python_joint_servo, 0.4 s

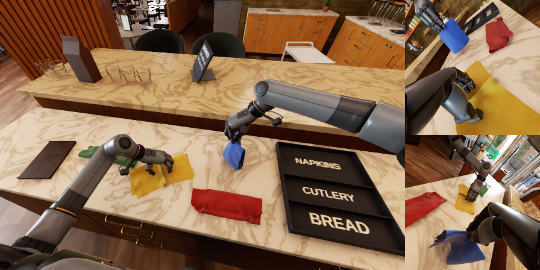R joints 81 45 -80 82 123 -59 -59, 587 -23 165, -1 -2 -100, -18 98 -1, 0, tips 16 40 124, 24 53 126, 6 52 125, -13 48 121. L joints -1 38 1 90 -107 73 111, 472 274 17, 2 -1 -100, -47 88 -2, 53, tips 16 -12 124, 27 -81 125, 6 -81 125, -16 -81 121. Torso joints 807. Base. Head 12 46. Camera 129 16 644, 68 14 -72, 20 -98 0
right.servo_j([1.421, 0.785, -1.404, 1.428, 2.151, -1.029, -1.026])
right.gripper.move(0.000)
right.move_thumb(0.016, 0.040, 0.124)
right.move_index(0.024, 0.053, 0.126)
right.move_middle(0.006, 0.052, 0.125)
right.move_ring(-0.013, 0.048, 0.121)
left.servo_j([-0.022, 0.658, 0.019, 1.568, -1.873, 1.274, 1.937])
left.gripper.move(0.053)
left.move_thumb(0.016, -0.012, 0.124)
left.move_index(0.027, -0.081, 0.125)
left.move_middle(0.006, -0.081, 0.125)
left.move_ring(-0.016, -0.081, 0.121)
torso.move(0.807)
base.move(0.000, 0.000, 0.000)
head.move(0.201, 0.799)

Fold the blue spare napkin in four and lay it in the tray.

right.servo_j([1.421, 0.778, -1.403, 1.417, 2.152, -1.032, -1.029])
right.move_thumb(0.021, 0.072, 0.109)
right.move_index(0.022, 0.032, 0.116)
right.move_middle(0.006, 0.042, 0.120)
right.move_ring(-0.012, 0.049, 0.121)
left.servo_j([-0.021, 0.652, 0.012, 1.547, -1.875, 1.264, 1.921])
left.gripper.move(0.052)
left.move_index(0.026, -0.081, 0.125)
left.move_ring(-0.015, -0.081, 0.121)
